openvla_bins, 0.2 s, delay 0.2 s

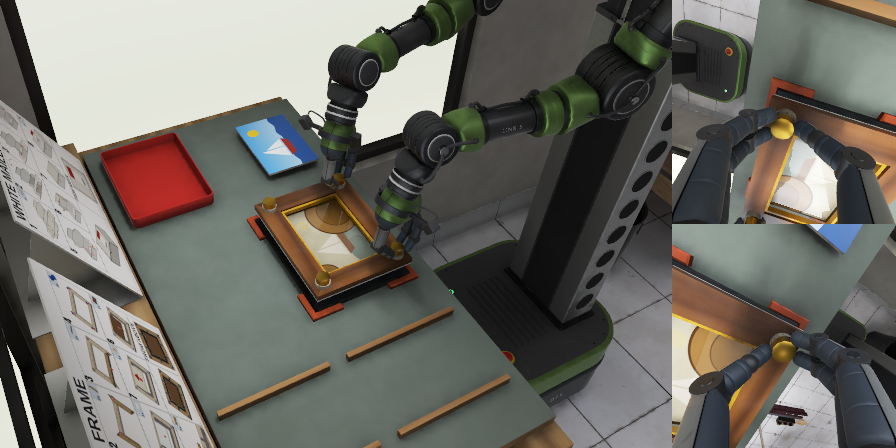R 6 -98 1405, 1 61 79, 44 -72 54, 19, tips 0 -21 145, 12 15 147, -12 16 147. L 112 40 1274, 5 63 77, -76 53 -38, 19, tips 0 19 146, 12 -16 147, -12 -19 147. Base. Camera 1886, 5 -70 -71

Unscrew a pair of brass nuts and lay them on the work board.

128 128 128 132 67 65 3 128 129 127 128 127 128 128 127 128 128 129 128 132 66 65 4 128 127 128 128 128 128 128 128 128 128 128 128
